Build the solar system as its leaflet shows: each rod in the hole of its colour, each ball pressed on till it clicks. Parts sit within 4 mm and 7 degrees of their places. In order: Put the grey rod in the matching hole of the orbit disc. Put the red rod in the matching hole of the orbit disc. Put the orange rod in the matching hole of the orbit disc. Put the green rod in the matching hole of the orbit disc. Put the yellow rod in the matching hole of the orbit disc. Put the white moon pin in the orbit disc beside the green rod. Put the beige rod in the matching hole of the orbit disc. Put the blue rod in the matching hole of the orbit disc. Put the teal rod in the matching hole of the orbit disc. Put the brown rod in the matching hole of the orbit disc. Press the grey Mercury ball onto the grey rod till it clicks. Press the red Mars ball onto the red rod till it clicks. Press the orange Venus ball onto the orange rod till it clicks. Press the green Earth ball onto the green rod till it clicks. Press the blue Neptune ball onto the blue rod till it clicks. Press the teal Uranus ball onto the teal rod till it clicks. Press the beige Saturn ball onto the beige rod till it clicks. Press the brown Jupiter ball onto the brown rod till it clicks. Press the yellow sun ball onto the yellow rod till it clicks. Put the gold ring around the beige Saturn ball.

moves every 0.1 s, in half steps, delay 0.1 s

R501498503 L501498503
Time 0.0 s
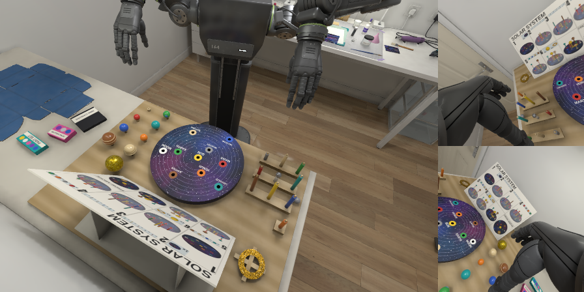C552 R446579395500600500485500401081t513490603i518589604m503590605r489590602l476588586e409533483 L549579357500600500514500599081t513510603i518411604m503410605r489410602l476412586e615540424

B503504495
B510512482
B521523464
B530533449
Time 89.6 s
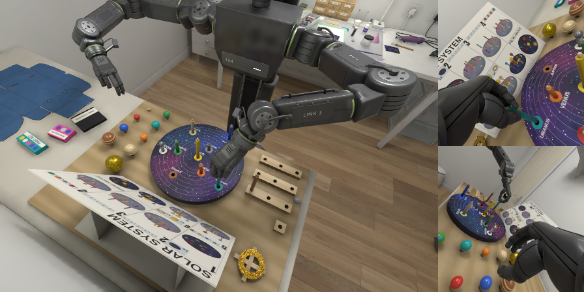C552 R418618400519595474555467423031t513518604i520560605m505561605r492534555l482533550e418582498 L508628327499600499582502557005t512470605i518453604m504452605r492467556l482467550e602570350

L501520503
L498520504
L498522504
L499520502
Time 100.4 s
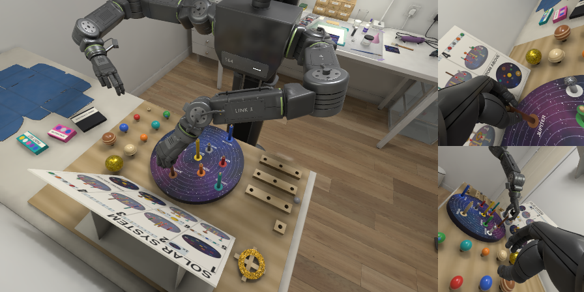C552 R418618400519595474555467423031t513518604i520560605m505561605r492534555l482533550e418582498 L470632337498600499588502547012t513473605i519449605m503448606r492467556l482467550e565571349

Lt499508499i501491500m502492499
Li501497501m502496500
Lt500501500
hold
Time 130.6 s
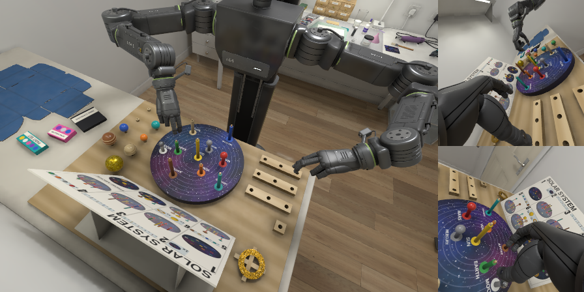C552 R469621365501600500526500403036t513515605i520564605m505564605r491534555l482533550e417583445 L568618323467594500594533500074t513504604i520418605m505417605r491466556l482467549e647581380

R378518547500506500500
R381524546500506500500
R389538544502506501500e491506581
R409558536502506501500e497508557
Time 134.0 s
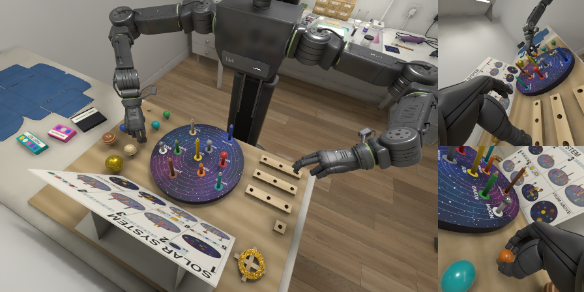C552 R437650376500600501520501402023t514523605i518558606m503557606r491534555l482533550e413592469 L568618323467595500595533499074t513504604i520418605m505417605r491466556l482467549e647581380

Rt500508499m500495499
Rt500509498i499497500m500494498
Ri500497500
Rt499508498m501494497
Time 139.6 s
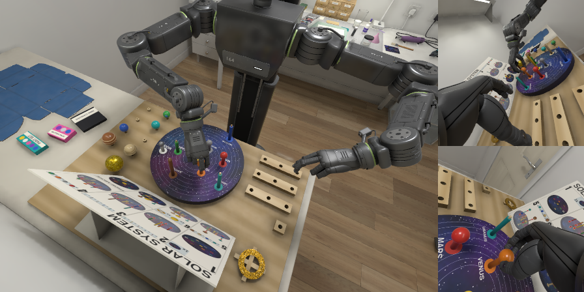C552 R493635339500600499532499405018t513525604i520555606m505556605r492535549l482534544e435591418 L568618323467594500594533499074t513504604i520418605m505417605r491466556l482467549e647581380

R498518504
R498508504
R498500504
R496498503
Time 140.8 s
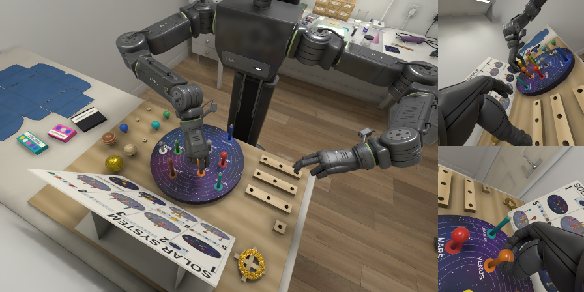C552 R493634339500600500531500405020t512524604i521556606m505556605r492536547l482535543e435590418 L568618323467595500595533500074t513504604i520418605m505417605r491466556l482467549e647581380

Rt500499500i499502500m500502500
Rt500498500i499502500m500502500
Rt500494500i500506500m500506500r500500501l500500501
Rt500490500i500508500m500508500r500498503l500499503
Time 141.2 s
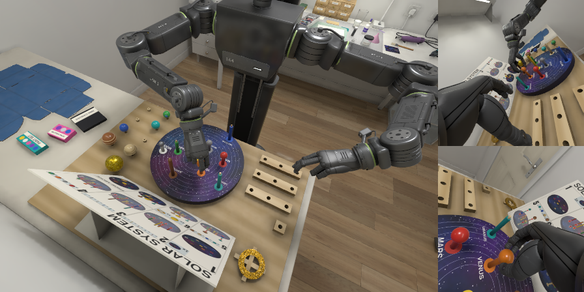C552 R493635339500600500531500405025t512521604i520558606m505559605r492536547l482535543e435590418 L568618323467595500595533500074t513504604i520418605m505417605r491466556l482467549e647581380

Rt500493500i500506500m500505500r500499505
Ri500502500r500499503l501499504
Rr500500502l501499503
Rr500500502l501499503
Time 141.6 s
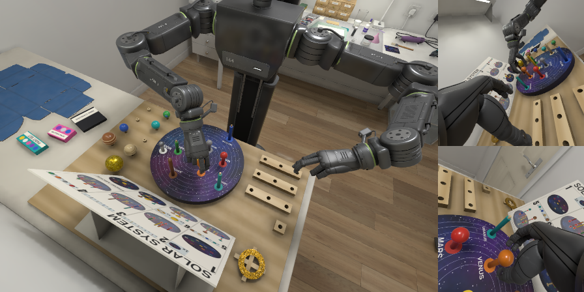C552 R493635339500600500532500405039t512514604i520565606m505565605r492534551l482533547e435590418 L568618323467595500595533499074t513504604i520418605m505417605r491466556l482467549e647581380

R498494504
R498472504r500500502
R498446504r500500502l500500501
R499412506e496452498
R495394513500498500500e492442503
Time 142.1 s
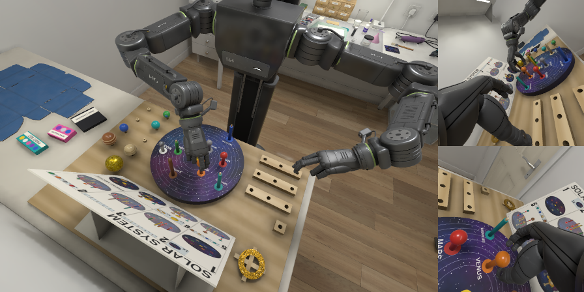C552 R493631339500600500531500405039t512513604i520565606m505565605r492534554l482532549e435589418 L568618323467595500595533500074t513504604i520418605m505417605r491466556l482467549e647581380

R477410544500492500500r500500501
R457446577500486500500
R442488603500482500500
R434518612500480500500
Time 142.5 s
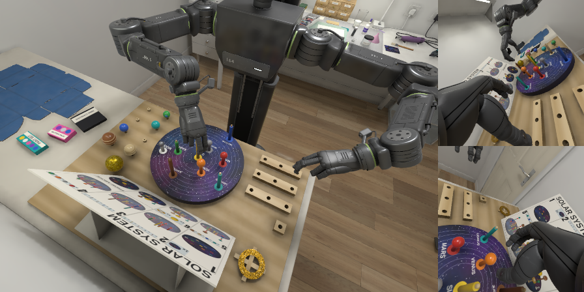C552 R490616345500600499535499406039t512513604i520565606m505565605r492534555l482533550e430581422 L569618323467594501594533500074t513504604i520418605m505417605r491466556l482467549e647582380

R434534617503480499500
R434540617503480499500
R436540618503480499500e453514629
R436540618502480501500e464510633
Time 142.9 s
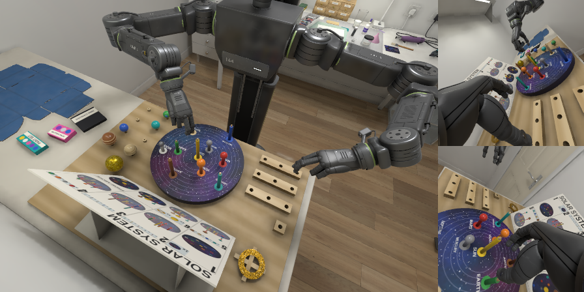C552 R478620365500600499546499411039t512513604i520565606m505565605r492534555l482533550e419584442 L568618323467594500594533499074t513504604i520418605m505417605r491466556l482467549e647582380

R434540617502480501500e473506637 Le497498496
R434540617503478499500e484502638
R434542617503478499500e495502644
R435542615503480499500e506496639
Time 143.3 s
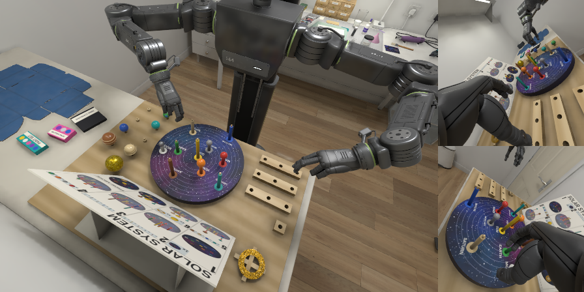C552 R467627384500600499556499417039t512513604i520565606m505565605r492534555l482533550e413586466 L568618323467594500594533499074t513504604i520418605m505417605r491466556l482467549e647581380

R440548611502480501500
R445558600503482499500
R460566572
R478566543503494499500
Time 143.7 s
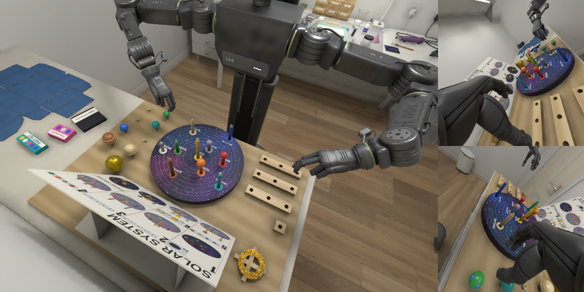C552 R457635403500600499566499425039t512513604i520565606m505565605r492534555l482533550e415585489 L568618323467595500595533499074t513504604i520418605m505417605r491466556l482467549e647581380

R491548518
hold
hold
hold
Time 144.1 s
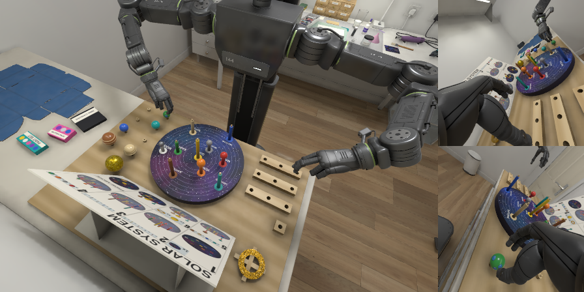C552 R454644408501600500568500426039t512513604i520565606m505565605r492534555l482533550e416585494 L568618323467595500595533500074t513504604i520418605m505417605r491466556l482467549e647581380

hold
R501514503
R503528504
R503534504
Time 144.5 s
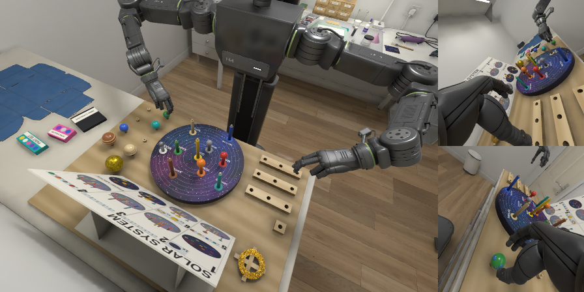C552 R454644409500600500568500426039t512513604i520565606m505565605r492534555l482533550e416585494 L568618323467595500595533499074t513504604i520418605m505417605r491466556l482467549e647581380

R503530504
R501520503
hold
hold
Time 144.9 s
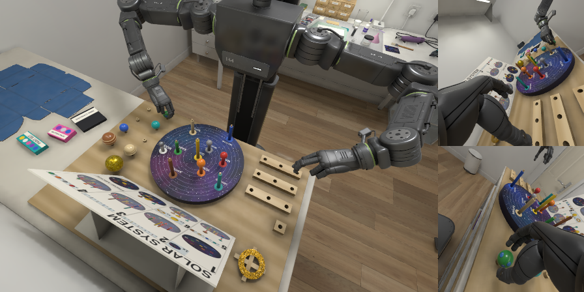C552 R454650409500600500568500426039t512513604i520565606m505565605r492534555l482533550e416586493 L568618323467595500595533499074t513504604i520418605m505417605r491466556l482467549e647581380

hold
Rt501506500i498495500m498496500
Rt501509500i498496500
Ri498496500m498496500
Rt501505500i499495500m500496500
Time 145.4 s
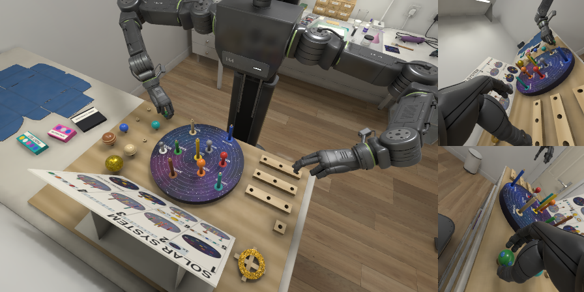C552 R454650409500600500568500426031t513518604i518561606m504562605r492534555l482533550e416587493 L568618323467595500595533500074t513504604i520418605m505417605r491466556l482467549e647581380

Rm500496500
Rt500502500i500495499m500496500
Rt500504500i500494499m500497500
Rt501506500m500496500
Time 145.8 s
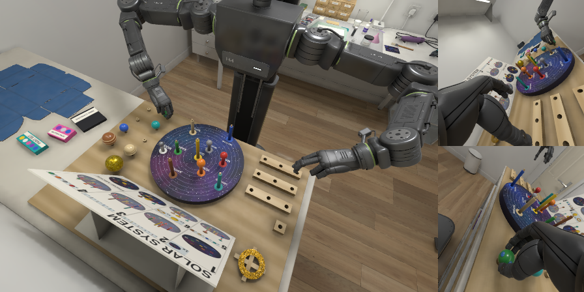C552 R454650409500600500568500426025t513521605i517558606m503558606r492534555l482533550e416587493 L568618323467595500595533500074t513504604i520418605m505417605r491466556l482467549e647581380

Rt501509499m500495499
Rm500494498
Rt500508498m501494498
Rt499507498
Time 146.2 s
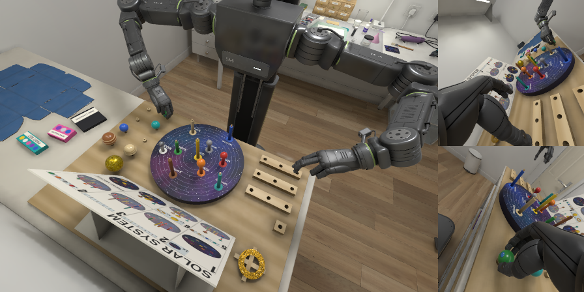C552 R454650409500600500568500426023t514521605i518556606m503556606r492534555l482533550e416586493 L568618323467595500595533499074t513504604i520418605m505417605r491466556l482467549e647581380

hold
R501496503
R501482503
R500462500
